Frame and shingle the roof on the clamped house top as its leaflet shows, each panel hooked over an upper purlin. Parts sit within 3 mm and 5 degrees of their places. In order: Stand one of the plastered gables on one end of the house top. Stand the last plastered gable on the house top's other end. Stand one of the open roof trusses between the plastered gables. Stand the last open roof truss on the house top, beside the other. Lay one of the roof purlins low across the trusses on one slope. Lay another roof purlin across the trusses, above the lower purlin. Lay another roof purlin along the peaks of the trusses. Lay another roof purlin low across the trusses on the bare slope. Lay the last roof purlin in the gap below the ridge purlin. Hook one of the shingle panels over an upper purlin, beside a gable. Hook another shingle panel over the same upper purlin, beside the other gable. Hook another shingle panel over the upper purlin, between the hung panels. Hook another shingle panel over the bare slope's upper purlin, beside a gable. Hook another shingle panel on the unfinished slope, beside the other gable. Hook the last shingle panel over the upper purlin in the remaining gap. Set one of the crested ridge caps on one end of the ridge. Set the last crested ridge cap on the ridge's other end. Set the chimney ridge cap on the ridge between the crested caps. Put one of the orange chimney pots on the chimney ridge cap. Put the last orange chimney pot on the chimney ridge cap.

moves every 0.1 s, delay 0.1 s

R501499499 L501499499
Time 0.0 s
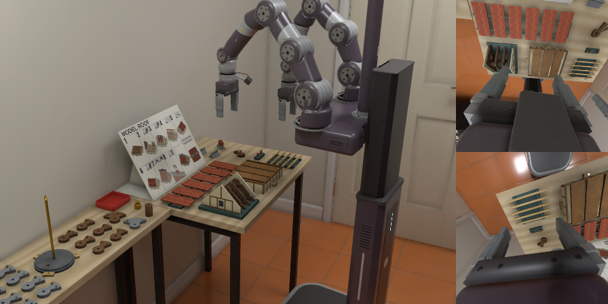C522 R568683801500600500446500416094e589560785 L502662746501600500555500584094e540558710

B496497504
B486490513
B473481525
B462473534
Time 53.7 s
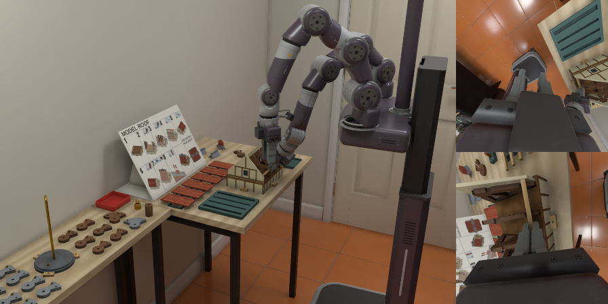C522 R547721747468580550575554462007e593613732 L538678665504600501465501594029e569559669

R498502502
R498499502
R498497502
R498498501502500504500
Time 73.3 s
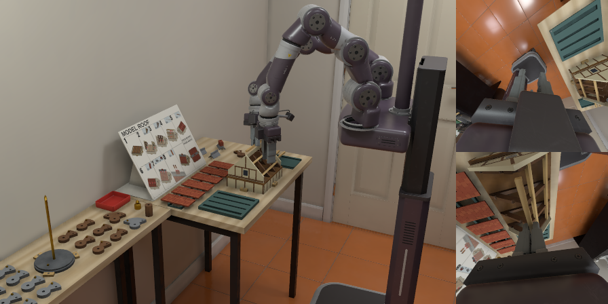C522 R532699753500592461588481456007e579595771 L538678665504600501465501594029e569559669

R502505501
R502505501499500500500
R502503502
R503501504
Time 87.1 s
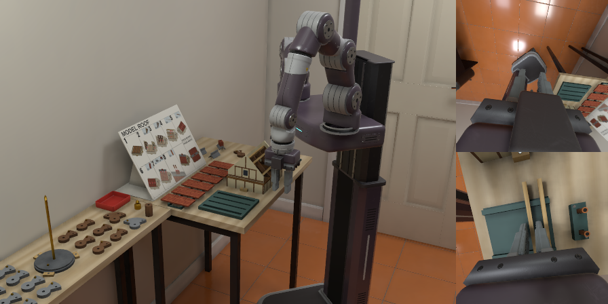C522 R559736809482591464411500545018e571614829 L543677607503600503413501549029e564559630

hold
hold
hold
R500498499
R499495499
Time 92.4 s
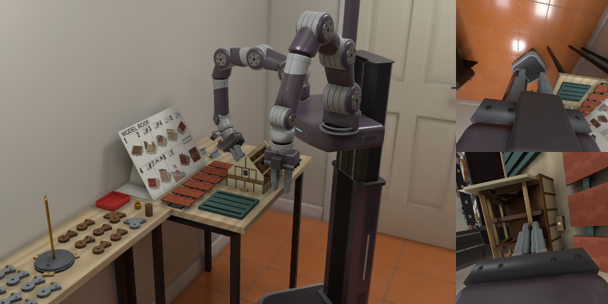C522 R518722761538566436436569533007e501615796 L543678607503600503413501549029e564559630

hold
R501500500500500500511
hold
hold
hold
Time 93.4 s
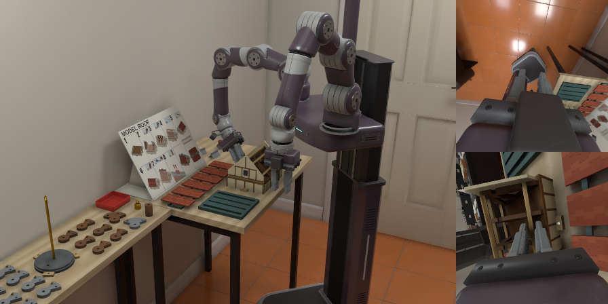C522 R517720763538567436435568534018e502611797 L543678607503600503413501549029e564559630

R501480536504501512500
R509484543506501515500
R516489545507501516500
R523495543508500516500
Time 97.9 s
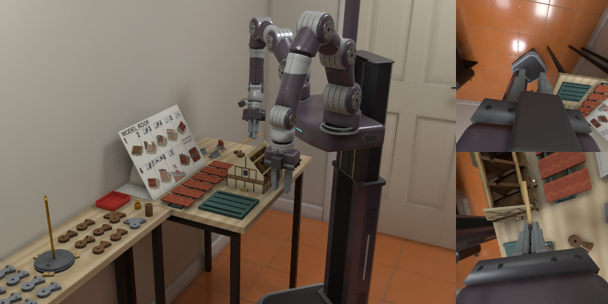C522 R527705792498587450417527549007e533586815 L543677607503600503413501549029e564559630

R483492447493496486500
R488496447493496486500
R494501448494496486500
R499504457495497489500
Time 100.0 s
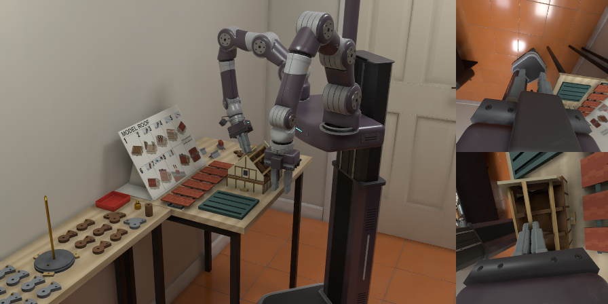C522 R524708758530578445425555537007e505594792 L543678607503600503413501549029e564559630

R505503499498503501500
R505503500498502501500
R505503499499502501500
R504503499e498505506 Le500500501
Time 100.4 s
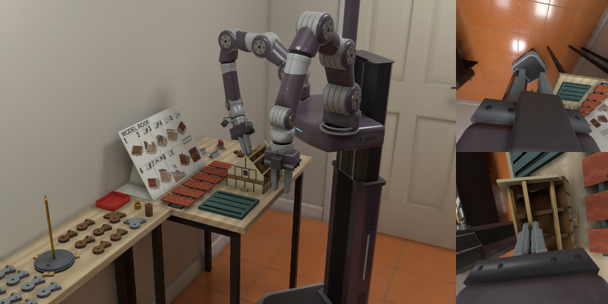C522 R525710758527577442425555538007e507597795 L543678607503600503413501549029e564559630

R504501499
R505499499
R505498498499500499500
R503498498497500495500
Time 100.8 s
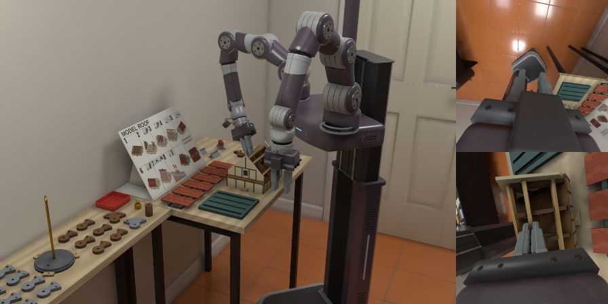C522 R527710757526577442426555539007e506597796 L543678607503600503413501549029e564559630

R502500499495500492500
R501502500495500491500
R502502500496500492500
R502501500497500494500
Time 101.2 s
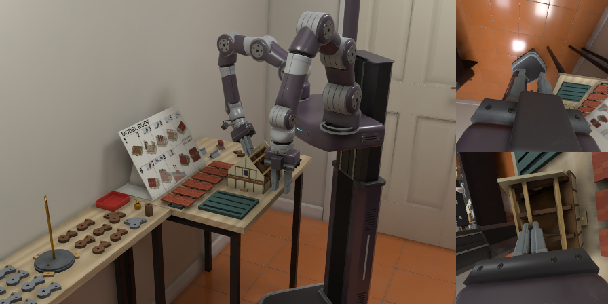C522 R527711757535569437433565535007e504602797 L543678607503600503413501549029e565559630

hold
hold
R501501500500500500510
R501500500500500500508
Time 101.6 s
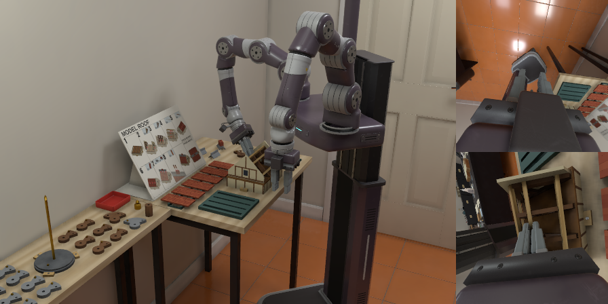C522 R527711757538567436435568533007e504603797 L543678607503600503413501549029e564559630

hold
hold
hold
R500498500
R498496501
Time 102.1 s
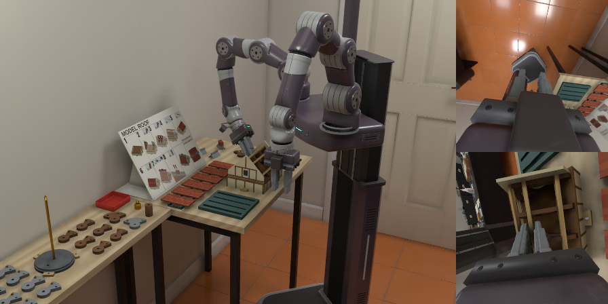C522 R527711757538567436435568533015e504603797 L543678607503600503413501549029e565559630

R493492503499496503500
R489487504497491506500
R487486502495484511500
R488489499493478515500
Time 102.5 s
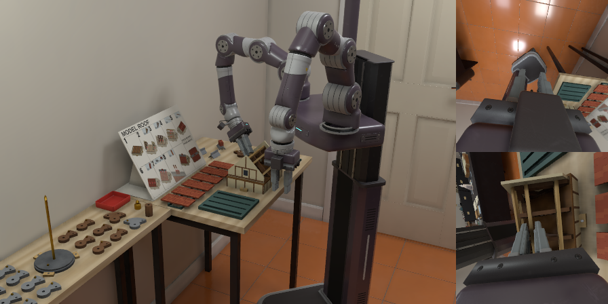C522 R524707758539567437429565526015e503599794 L543678607503600503413501549029e565559630

R490492497491475517500
R492494497491474518500
R494497496490474517500
R494498495490473517500
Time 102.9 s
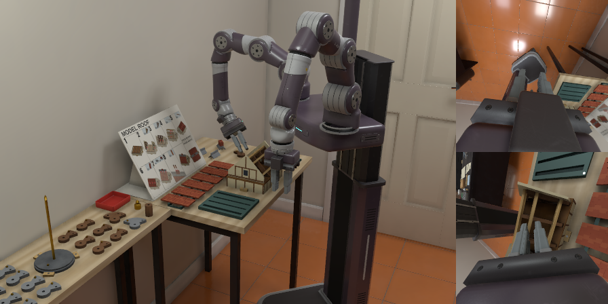C522 R519705757544570444412546489015e500595787 L543678607503600503413501549029e565559630

R494500494490473516500
R493500494490474516500
R493501494490474516500
R493502494490473516500
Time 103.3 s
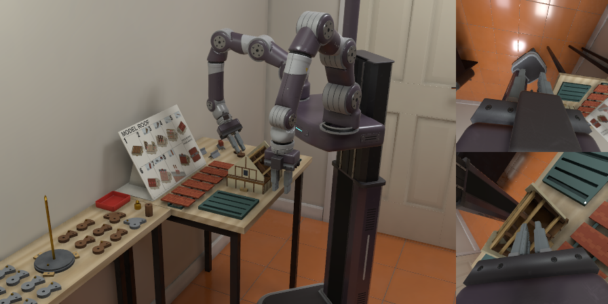C522 R516705755547573451416521450015e498594780 L543678607503600503413501549029e565559630

R493503493490473515500
R493503493490473514500
R492503492490472514500
R492503492489472514500
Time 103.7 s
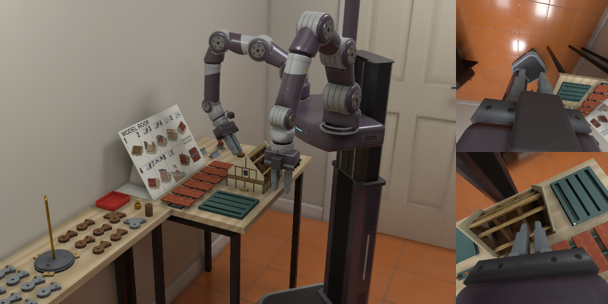C522 R513706752549577459441495419015e495594772 L543678607503600503413501549029e565559630

R491504492489472514500
R491505491489472513500
R491504491489472513500
R490504491489472513500
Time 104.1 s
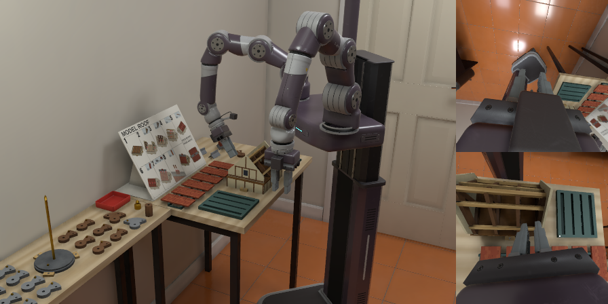C522 R509708748550580467481473406015e494594765 L543678607503600503413501549029e565559630

R490505490490472513500
R490505489490472512500
R489504488489471512500
R489505488489471511500
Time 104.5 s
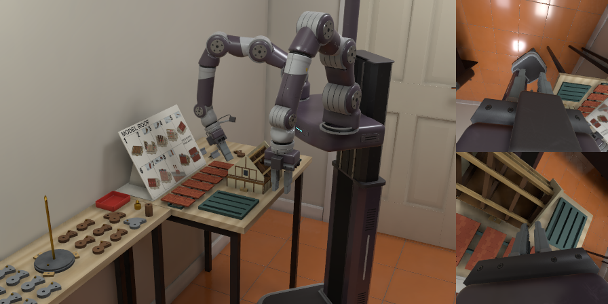C522 R504711744547584474526459413015e493595758 L543678607503600503413501549029e565559630

R488505488490471511500
R488505488490472511500
R488505487490471511500
R489505487490471511500
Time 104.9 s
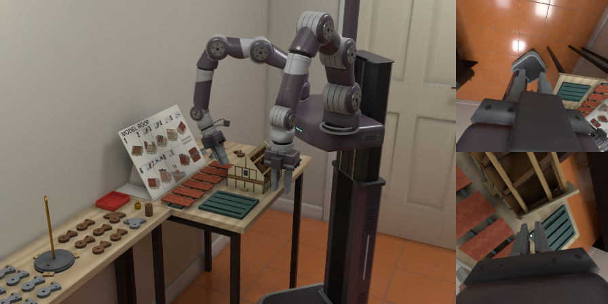C522 R499713738543588480565454439015e493596751 L543678607503600503413501549029e565559630

R488505486490470511500
R487505485490470510500
R487506485491470510500
R487506485491470510500
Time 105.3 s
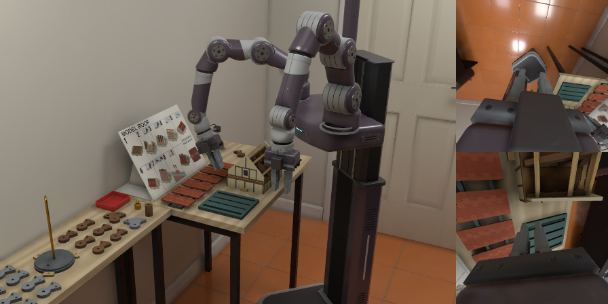C522 R493716732538591485589460480015e493597744 L543678607503600503413501549029e565559630

R488506484491471510500
R488506484491470509500
R488506484492470509500
R488507483492470509500
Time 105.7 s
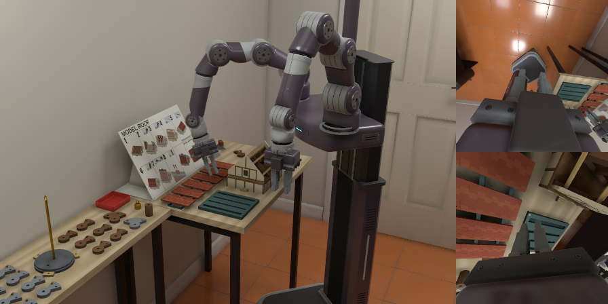C522 R488719725532594489592472526015e494600738 L543678607503600503413501549029e565559630

R488508483492470509500
R487508483492469509500
R488509483493469509500
R489511483493469509500
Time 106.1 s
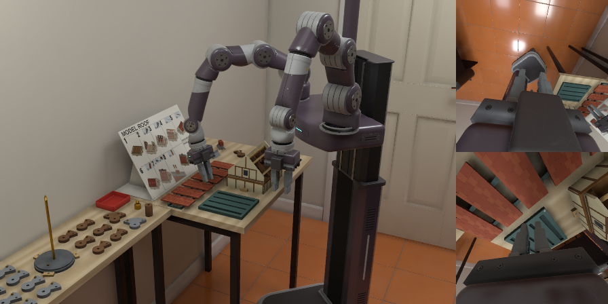C522 R482722718525596490574488566015e494603732 L543678607503600503413501549029e565559630

R490510486494474508500e498510489 Le499500501
R492508489496480506500
R496505494497488504500
R499502498
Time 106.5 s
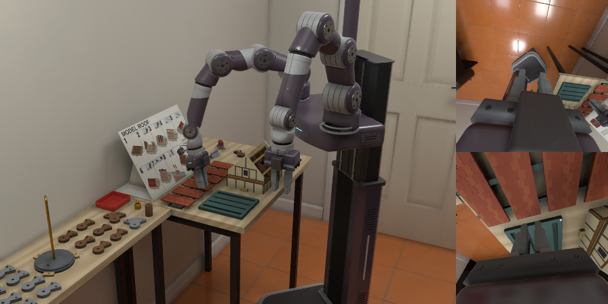C522 R478727712519598491547499588015e494607728 L543678607503600503413501549029e565559630

hold
hold
hold
hold
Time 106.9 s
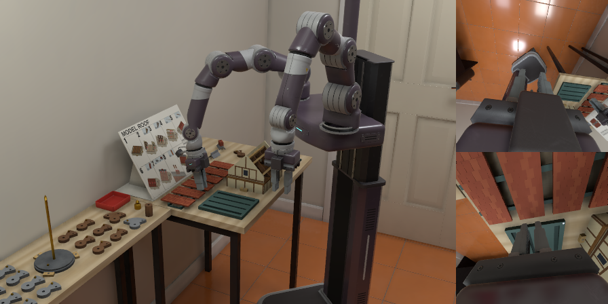C522 R478727712518598490546500589015e494607728 L543678607503600503413501549029e565559630

hold
R501499502
hold
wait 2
R501500500500500500540
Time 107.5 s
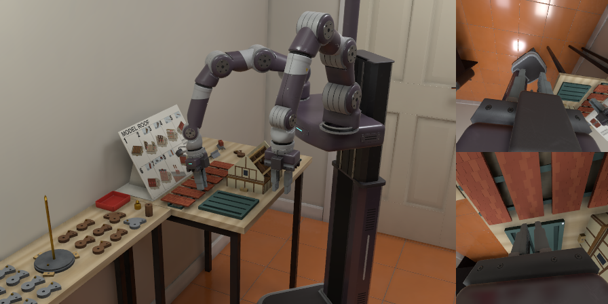C522 R478727712518598490546500589015e494607728 L543678607503600503413501549029e565559630

R501500500500500500540
R501499501500500500540
R501499501500500500512
R501503501
